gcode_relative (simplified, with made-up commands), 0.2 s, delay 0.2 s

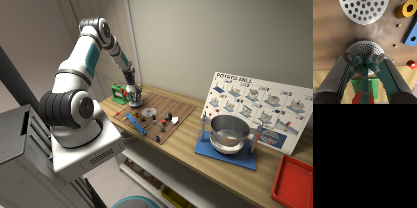R 464 449 1062, 0 0 -100, -73 68 0, 14, tips 0 -15 145, 15 -4 145, 9 12 146, -9 12 145, -15 -5 146. Base. Camera 96 -456 1650, 44 70 -56, 81 -58 -10

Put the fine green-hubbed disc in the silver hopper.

G91 G1 X9.2 Y-37.2 Z28.6 A0.0 B0.0 C0.0 S0.5
